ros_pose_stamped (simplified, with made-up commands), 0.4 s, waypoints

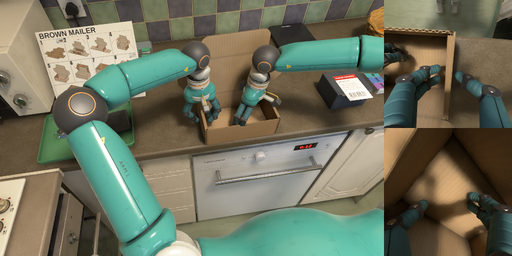R 517 -39 965, 6 10 -99, -75 66 2, 74, tips 0 -46 145, 12 45 147, -12 45 147. L 502 107 1003, 0 -6 -100, -3 100 -6, 26, tips 0 22 146, 12 -21 146, -12 -21 146. Base. Camera -15 184 1617, 62 -5 -79, -14 -99 -5
right_pose: {position: {x: 0.5167, y: -0.0390, z: 0.9650}, orientation: {x: -0.413, y: 0.909, z: 0.034, w: 0.046}}
right_gripper: {position: 0.0736}
right_thumb: {thumb_x: 0.0000, thumb_y: -0.0458, thumb_z: 0.1453}
right_index: {index_x: 0.0115, index_y: 0.0451, index_z: 0.1466}
right_middle: {middle_x: -0.0115, middle_y: 0.0447, middle_z: 0.1468}
left_pose: {position: {x: 0.5019, y: 0.1072, z: 1.0026}, orientation: {x: -0.015, y: 0.999, z: -0.032, w: 0.000}}
left_gripper: {position: 0.0258}
left_thumb: {thumb_x: 0.0000, thumb_y: 0.0220, thumb_z: 0.1455}
left_index: {index_x: 0.0115, index_y: -0.0208, index_z: 0.1465}
left_middle: {middle_x: -0.0115, middle_y: -0.0209, middle_z: 0.1463}
base: {forward: 0.0000, left: 0.0000, turn_left: 0.000}

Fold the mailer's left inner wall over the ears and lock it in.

right_pose: {position: {x: 0.5161, y: -0.0386, z: 0.9508}, orientation: {x: -0.413, y: 0.909, z: 0.028, w: 0.045}}
right_gripper: {position: 0.0739}
right_thumb: {thumb_x: 0.0000, thumb_y: -0.0437, thumb_z: 0.1457}
right_index: {index_x: 0.0115, index_y: 0.0486, index_z: 0.1480}
left_pose: {position: {x: 0.5043, y: 0.1120, z: 1.0522}, orientation: {x: -0.015, y: 0.999, z: -0.032, w: 0.000}}
left_gripper: {position: 0.0259}
left_thumb: {thumb_x: 0.0000, thumb_y: 0.0220, thumb_z: 0.1456}
left_index: {index_x: 0.0115, index_y: -0.0202, index_z: 0.1466}
left_middle: {middle_x: -0.0115, middle_y: -0.0206, middle_z: 0.1465}
